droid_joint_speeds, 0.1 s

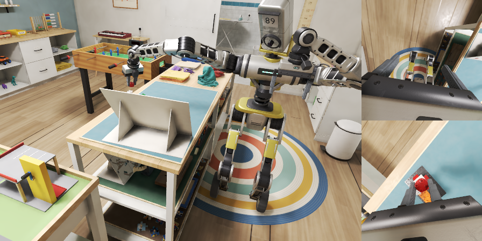R joints 118 36 102 65 45 60 37, 216 -749 186, -19 -27 -94, -81 58 0, 31. L joints 107 21 -70 91 -72 115 -103, 398 67 347, 0 0 -100, 0 -100 0, 110. Torso joints 354. Base. Camera 1310 -65 667, -82 -27 -50, -34 94 5

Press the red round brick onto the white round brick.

[-0.16, -0.04, 0.11, -0.13, 0.03, 0.04, 0.17, 0.81, 0.00, 0.00, 0.00, 0.01, 0.00, 0.00, 0.01, 0.00, 0.000, 0.000, 0.000, 0.00]
